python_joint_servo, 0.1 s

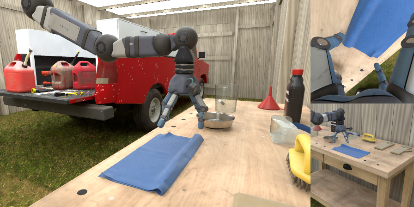R joints -7 56 46 0 -102 -161, 564 66 170, 0 0 -100, -98 21 0, 109, tips 0 -63 147, 115 0 129, 0 63 147, -115 0 129. Torso joints 408. Base. Camera 770 -535 347, -44 88 -19, 89 45 1
arm.servo_j([-0.117, 0.981, 0.801, 0.007, -1.786, -2.818])
arm.gripper.move(0.109)
arm.move_thumb(0.000, -0.063, 0.147)
arm.move_index(0.115, 0.000, 0.129)
arm.move_middle(0.000, 0.063, 0.147)
arm.move_ring(-0.115, 0.000, 0.129)
torso.move(0.408)
base.move(0.000, 0.000, 0.000)

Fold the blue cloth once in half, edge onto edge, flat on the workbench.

arm.servo_j([-0.117, 0.984, 0.817, 0.007, -1.805, -2.817])
arm.gripper.move(0.110)
arm.move_middle(0.000, 0.063, 0.146)
arm.move_ring(-0.115, 0.000, 0.130)
torso.move(0.383)
